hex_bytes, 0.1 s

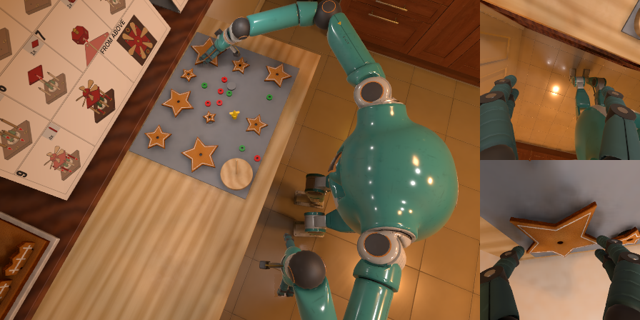R -106 1009 824, -54 80 26, -49 -5 -87, 112, tips 0 -65 145, 12 64 147, -12 64 147. L 140 829 -37, -1 100 -1, 10 1 100, 126, tips 0 75 145, 12 -74 147, -12 -74 147. Base. Camera 1058, 2 95 31, 100 -2 0

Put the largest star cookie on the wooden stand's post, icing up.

8307FC85180080080031180086D802800792802800792802800800800800800800000800800800800800800800800800800800800
